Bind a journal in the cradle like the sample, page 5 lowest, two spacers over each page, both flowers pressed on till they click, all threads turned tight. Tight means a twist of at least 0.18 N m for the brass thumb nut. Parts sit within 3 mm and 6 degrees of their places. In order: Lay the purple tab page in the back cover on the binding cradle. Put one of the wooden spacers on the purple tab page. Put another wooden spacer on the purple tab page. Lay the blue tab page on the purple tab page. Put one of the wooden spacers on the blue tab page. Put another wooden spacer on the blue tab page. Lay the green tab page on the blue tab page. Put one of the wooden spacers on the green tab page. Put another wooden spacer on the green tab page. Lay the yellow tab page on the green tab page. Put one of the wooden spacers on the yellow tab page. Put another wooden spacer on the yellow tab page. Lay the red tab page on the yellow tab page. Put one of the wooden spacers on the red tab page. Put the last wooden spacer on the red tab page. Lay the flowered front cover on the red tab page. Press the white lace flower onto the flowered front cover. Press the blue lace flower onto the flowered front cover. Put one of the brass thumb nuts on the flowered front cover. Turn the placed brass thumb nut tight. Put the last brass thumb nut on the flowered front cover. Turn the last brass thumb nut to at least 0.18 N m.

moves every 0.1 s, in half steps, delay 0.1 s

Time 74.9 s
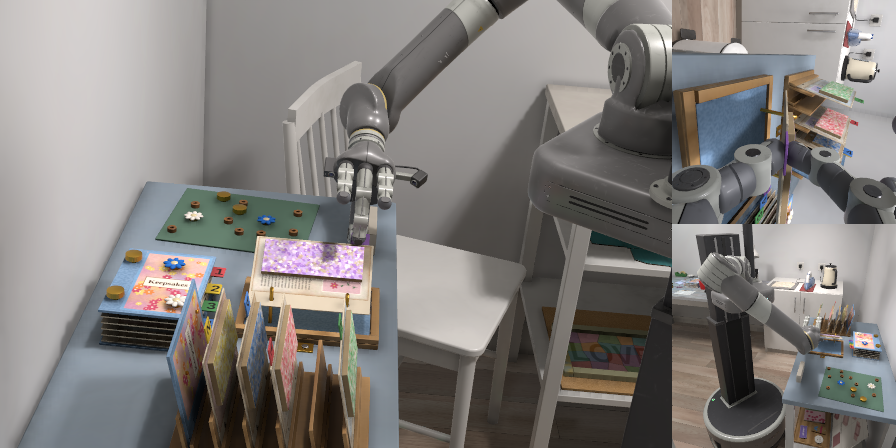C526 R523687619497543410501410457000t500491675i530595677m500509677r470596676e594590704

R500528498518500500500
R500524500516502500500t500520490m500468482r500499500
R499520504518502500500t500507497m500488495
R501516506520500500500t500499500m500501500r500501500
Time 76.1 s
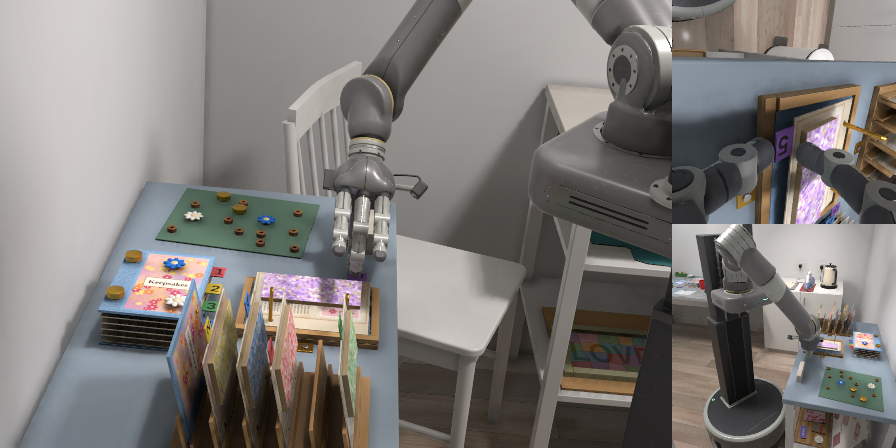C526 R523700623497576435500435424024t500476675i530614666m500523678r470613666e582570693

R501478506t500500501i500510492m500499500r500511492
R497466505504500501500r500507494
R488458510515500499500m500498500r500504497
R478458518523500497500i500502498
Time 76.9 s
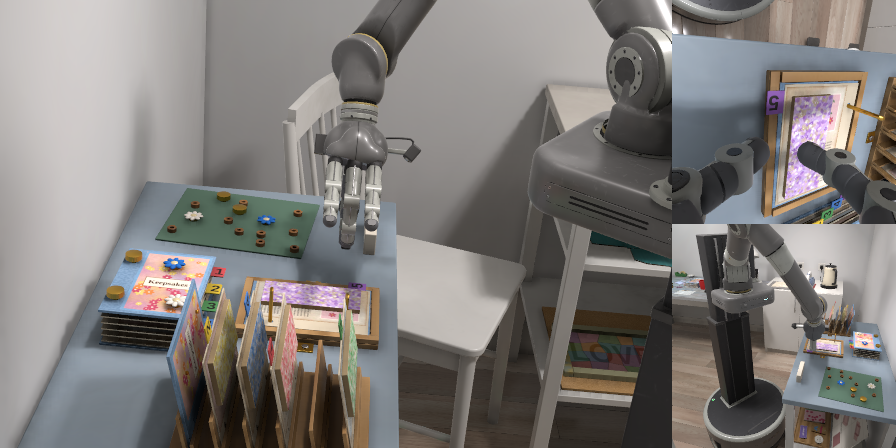C526 R519688628498587451500451413022t500476676i530624657m500521678r470624657e579551679

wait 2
Rm500501500
Rt500490503m500510503
Rt500468507m500532506
Rt500445504m500552504
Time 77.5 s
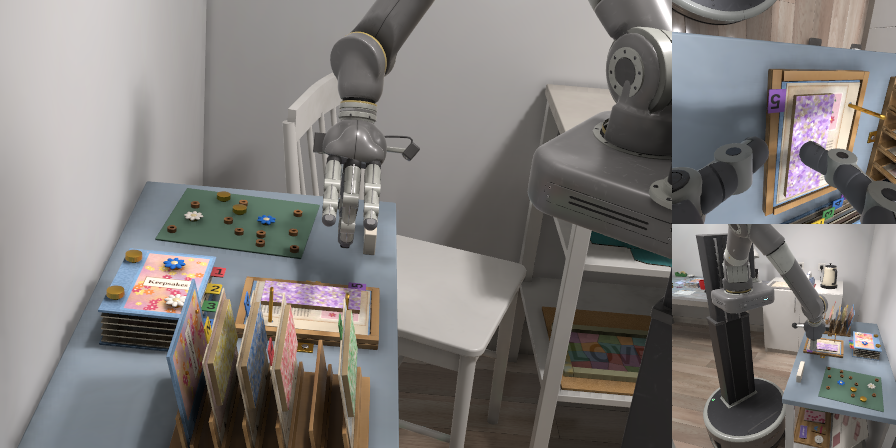C526 R519688628498587451500451413041t500467679i530624657m500532681r470625657e579551679

Rt500444498m500553498
Rt500455493m500541494
Rt500476493
Rt500488496
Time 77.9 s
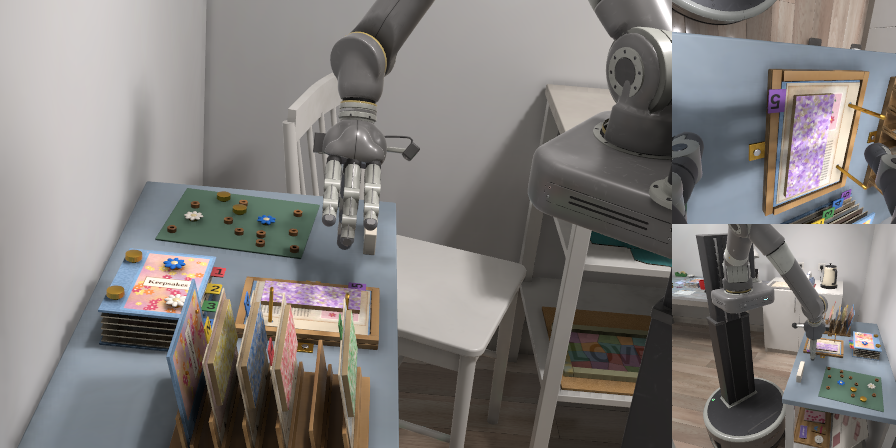C526 R519688628498587451500451413152t500412678i530624657m500587679r470625657e579551679

hold
R500500502502500500500t500501499m500497500
R494502507504492501500t500511500m500489500
R487502512507484504500m500489500
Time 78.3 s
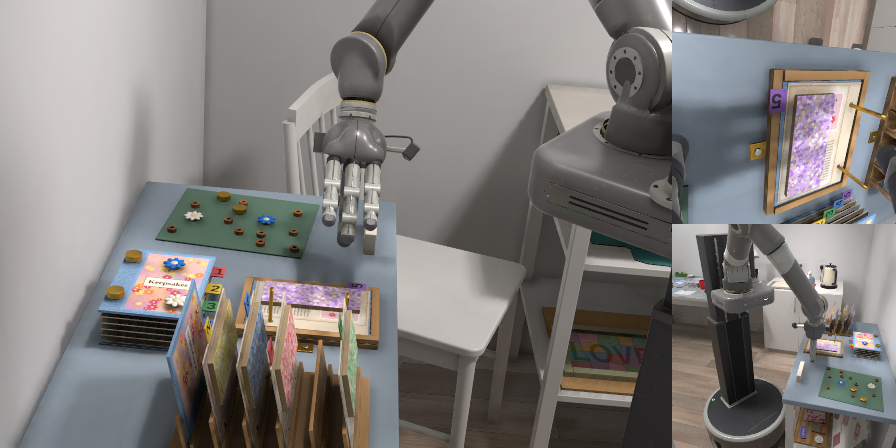C526 R518688629499588452502452412150t500412677i530624657m500585679r470625657e579550678

R484504517509482504500t500510499m500490499
R484504519509480504500t500508499m500490499
R484504519509478504500t500507499m500490499
R482504518511478505500t500506500m500489500
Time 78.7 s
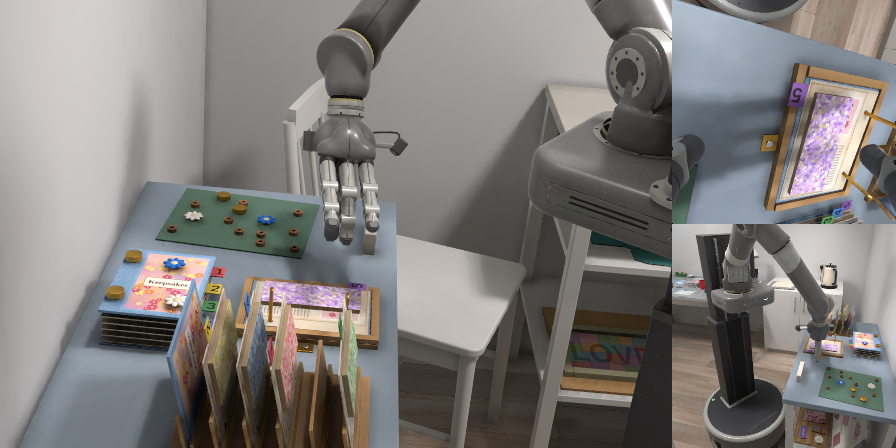C526 R514689633503591458518458411124t500424676i530624657m500571678r470625657e575551676

R484504517511480505500t500507500m500488500
R484504517511480505500t500507500m500487500
R484504519511480505500t500508500m500488500
R482504518511480505500t500508499m500488500
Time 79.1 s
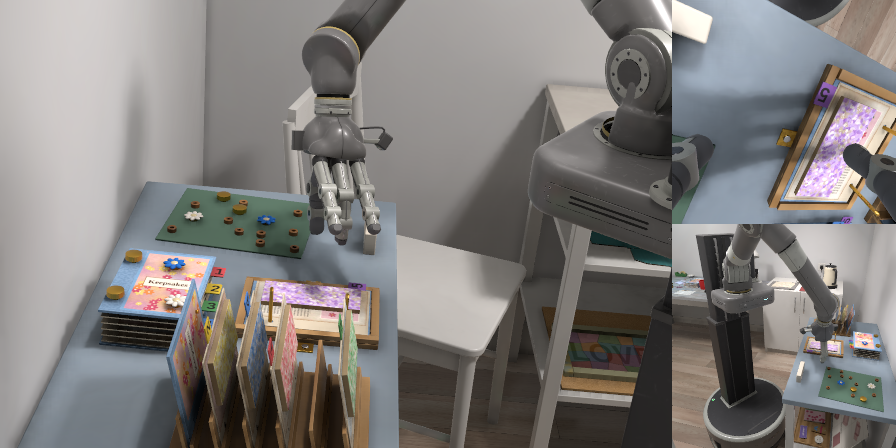C526 R511690637505594466533467412102t500431676i530624657m500557678r470625657e571551673

R484504517509478504500t500509500m500488497
R484506517509478504500t500509500m500488493
R486506519512480503500t500510500m500488487
R484504519511480505500t500510500m500487485
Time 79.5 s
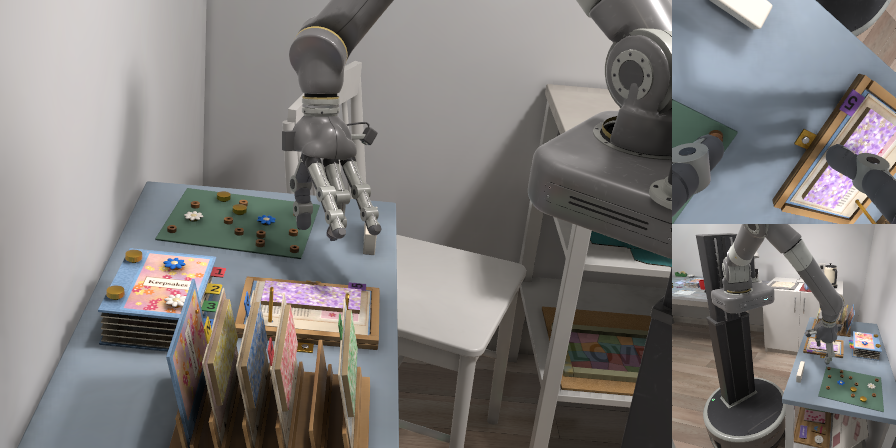C526 R507692642508596475549474416077t500440676i530624657m500541671r470625657e567551670

R482502517511478505500t500510500m500489489
R484504517511480505500t500509498m500490494
R484504519511480505500t500511490m500491498
R486504519509478504500t500512487m500495500
